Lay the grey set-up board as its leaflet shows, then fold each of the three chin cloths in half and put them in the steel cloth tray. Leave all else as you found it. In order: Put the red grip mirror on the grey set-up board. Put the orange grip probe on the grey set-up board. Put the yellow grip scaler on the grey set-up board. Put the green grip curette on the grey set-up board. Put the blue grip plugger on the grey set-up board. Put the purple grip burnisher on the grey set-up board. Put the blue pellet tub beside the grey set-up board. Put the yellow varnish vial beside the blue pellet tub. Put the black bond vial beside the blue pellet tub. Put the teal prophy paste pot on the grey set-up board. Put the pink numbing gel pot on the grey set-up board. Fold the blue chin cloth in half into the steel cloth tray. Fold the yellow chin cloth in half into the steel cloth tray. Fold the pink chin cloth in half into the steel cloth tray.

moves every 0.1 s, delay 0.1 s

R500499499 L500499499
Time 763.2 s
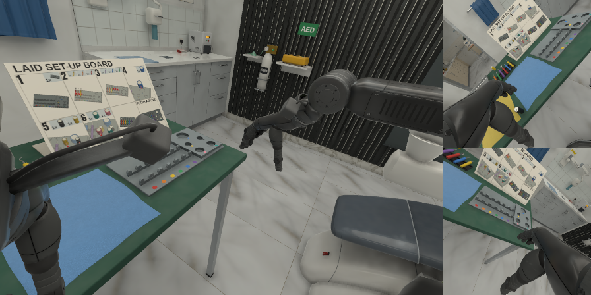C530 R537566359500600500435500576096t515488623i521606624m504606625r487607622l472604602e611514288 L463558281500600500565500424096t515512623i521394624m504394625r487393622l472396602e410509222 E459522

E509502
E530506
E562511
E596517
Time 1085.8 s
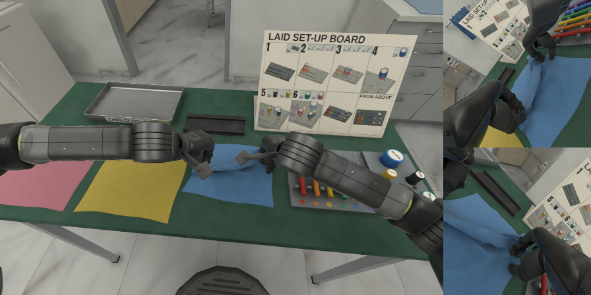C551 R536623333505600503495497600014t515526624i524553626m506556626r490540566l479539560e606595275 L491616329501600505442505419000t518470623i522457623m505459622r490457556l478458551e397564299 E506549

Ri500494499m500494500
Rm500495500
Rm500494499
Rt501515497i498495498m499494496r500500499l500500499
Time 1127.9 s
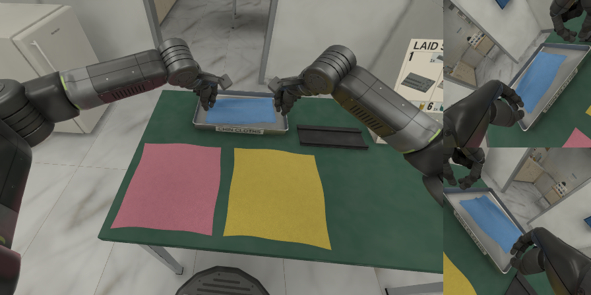C551 R549602367505600503479498598003t515538625i524556625m506556625r490540566l479539560e606573287 L492601373495600505460502408003t515462625i523444626m506444625r490460566l479461560e414556311 E506549

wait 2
R500499498t500499500i500501500 L500499498i500501500m500501500
R502499493t500494500i500506500m500506500 L502499493t500505500i500495500m500495500
R504500486500501500500t500488500i500512500m500512500 L505500486500499500500t500511500i500489500m500490500
R508501474t500487500i500513500m500513500 L510501475500498500500t500514500i500486500m500487500
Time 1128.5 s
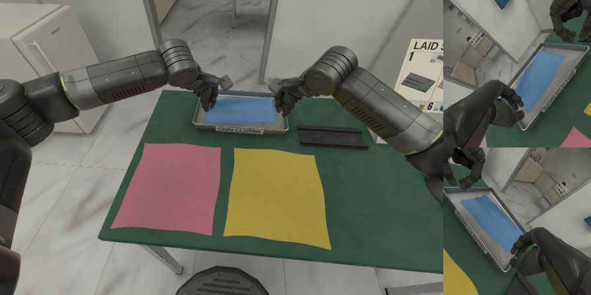C551 R550602365505600503479498598010t515534625i524559625m506560625r490540566l479539560e607574287 L493601371495600505460502408009t515465625i523442626m506441625r490460566l479461560e414556311 E506549

R510501463500502500500e523501480 L513502464500498500500e500500500
R513501456 L516502457500498500500e502499501
R513502454500502500500 L517501456500498500500
R513503454500502500500 L518502456500498500500
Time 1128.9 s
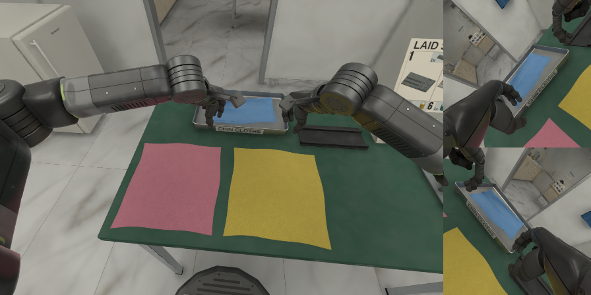C551 R554603350505600504481497598032t515524624i524570625m506570625r490540566l479539560e616574279 L498602357495600505463503407032t515477625i523430626m506430625r490460566l479461560e414556311 E506549

R512503455499502500500 L516504456
R513503455499502500500 L516503456499498500500
R513502455499502500500 L516502456499498500500e518502507
R512502455499502500500 L517502456500498500500e522501508
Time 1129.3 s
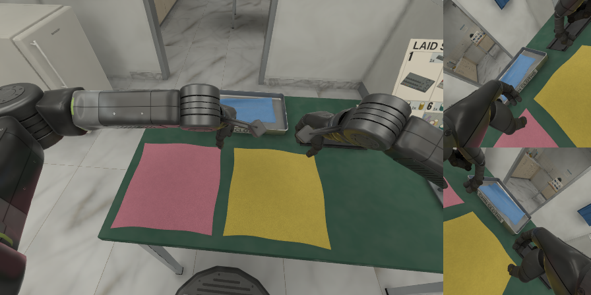C551 R560604332505600504484497599032t515523624i524571625m506570625r490540566l479539560e625574266 L505604339496600504466503406032t515477625i523429626m506430625r490460566l479461560e418558313 E506549

R512504456499502500500 L516504457500498500500
R511511460 L514511461
R509519466500501500500 L511519468499499501500
R505524476 L508524477
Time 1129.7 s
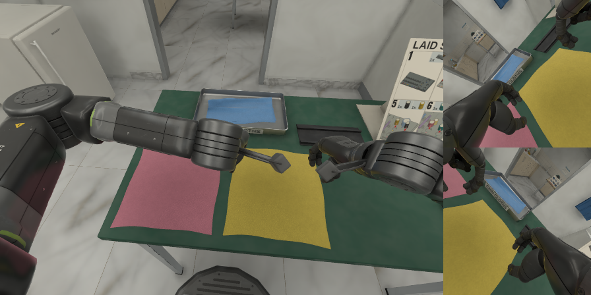C551 R565607315505600504487497599032t515523624i524571625m506570625r490540566l479539560e633571252 L512607322495600505468503405032t515477625i523429626m506430625r490460566l479461560e427560316 E506549

R503526483 L505526484
R502520490 L502521490
R501512494 L501513494e504506499
R500505497 L500505497
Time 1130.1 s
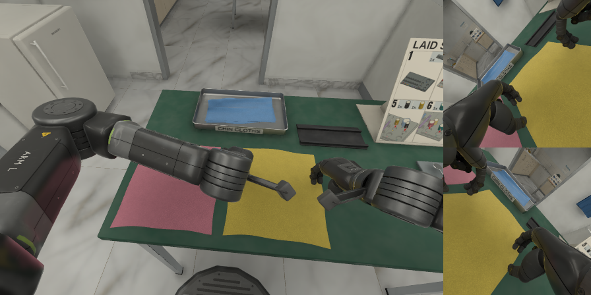C551 R566617308505600504487497599032t515523625i524571625m506570625r490540566l479539560e636571243 L514617316495600504468502405032t515477625i523429626m506430625r490460566l479461560e433567316 E506549

hold
hold
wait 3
R498499501 L498499501
hold
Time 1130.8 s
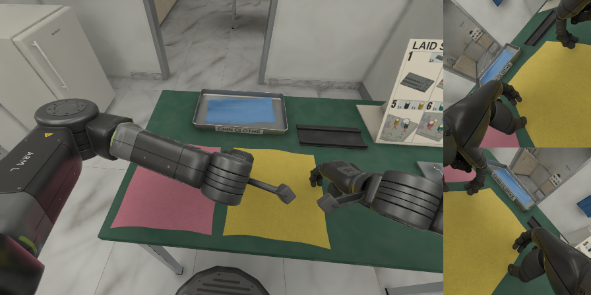C551 R566618308505600503487497599032t515523625i524571625m506570625r490540566l479539560e636571242 L514618316495600504468502405032t515477625i523429626m506430625r490460566l479461560e433568316 E506549

hold
hold
R499500500 L499500499
R499501500 L499502499
R498503500 L499504499
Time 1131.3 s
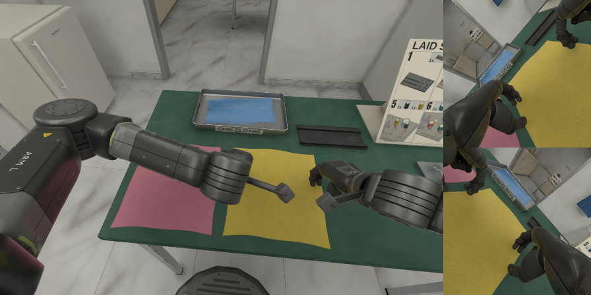C551 R566618308505600504487497599032t515523624i524571625m506570625r490540566l479539560e636572242 L514618316495600504468502405032t515477625i523429626m506430625r490460566l479461560e433568316 E506549

R498504500 L499505500
R498505500 L499505500
R498506500499500500500 L499506500
R498506500 L499506500
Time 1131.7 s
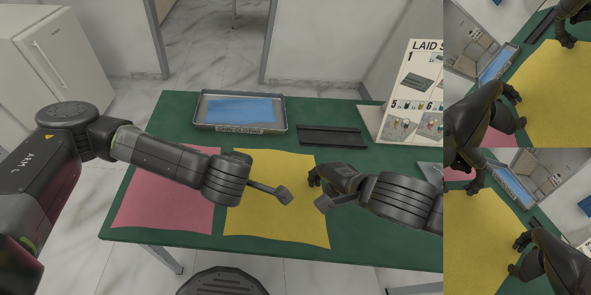C551 R566620309505600503487497599032t515523625i524571625m506570625r490540566l479539560e635573242 L514620316495600504468502405032t515477625i523429626m506430625r490460566l479461560e433569315 E506549

R498505500 L499506500
R498504500 L499505500
R498504500 L499504500
R498502500 L499502500
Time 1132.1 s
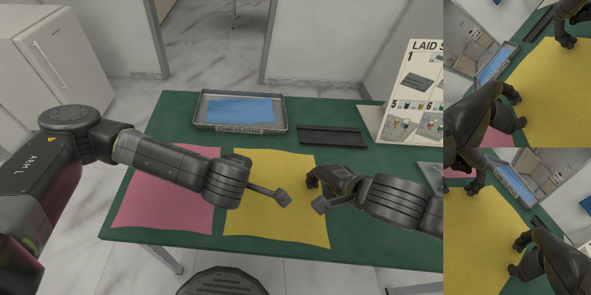C551 R565623309505600502487498599032t515523624i524571625m506570625r490540566l479539560e635574243 L514623316495600504468502405032t515477625i523429626m506430625r490460566l479461560e432571315 E506549

L499502499
R499502500 Lt500500499
hold
Rt502500500
Rt502500500 Lt500499500i500501499
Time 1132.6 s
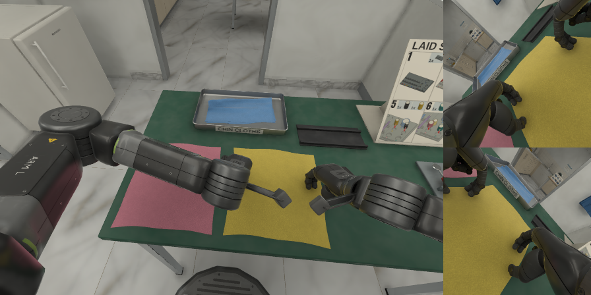C551 R565623309505600502487498599032t514523624i524571625m506570625r490540566l479539560e635574243 L514623316495600504468502405033t515477624i523429626m506430625r490460566l479461560e433571315 E506549

L499501500500500500500
Rt503500500
Rt502502500i500498500m500497500 Lt501498500i500502500m500503500
R499501500t501504500i500496500m500495500 Lt501496500i500503500m500505500
Rm500495500 Lm500505500
Rt501504500i500496500m500495500 Lt500496500i500503500m500505500
Rt501505500i500496500m500495500 Lt500495500i500503500m500505500
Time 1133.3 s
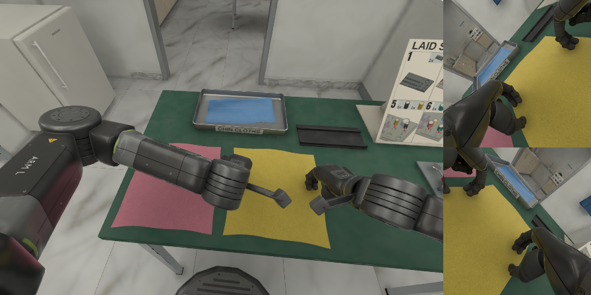C551 R565623309505600502487498599028t514524624i524567625m506566625r490540566l479539560e635574243 L514623316495600504468502405028t515476624i523433625m506434625r490460566l479461560e433571315 E506549

Ri500496500m500495500 Li500503501m500505500
Rt502506500i500496500m500495500 Lt501494500i500503501m500505500
Rt502506500i500496500m500495500 Lt501493500i500504500m500505500
Rt502504500i500496500m500495500 Lt501493500i500506500m500505500
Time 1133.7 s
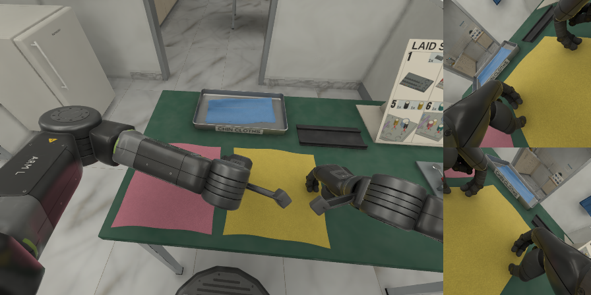C551 R565623309505600502487498599021t513525625i524562625m506560625r490540566l479539560e635574244 L514623316495600504468502405022t514475625i523436626m506441625r490460566l479461560e433571315 E506549

Rt502502499i500496500m500495500 Lt501491500i500506500m500505500
Ri500496500m500495500 Lt501490499i500506500m500505500
Ri500496500m500494499 Lt501488499i500507500m500505500
Ri500495500m500494500 Lt501487498i500506499m500505499
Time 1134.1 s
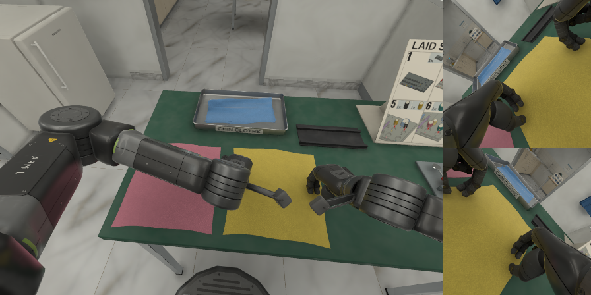C551 R565623309505600502487498599015t514525624i524557625m506553626r490540566l479539560e635574244 L514623316495600504468502405013t514474626i523443626m506447626r490460566l479461560e433571315 E506549

Ri500495500m500495500 Lt501489499i500507499m500505500
Ri500495500 Lt501488499i500506499
Ri500494499 Lt501490499
Ri499494499 Lt501488498
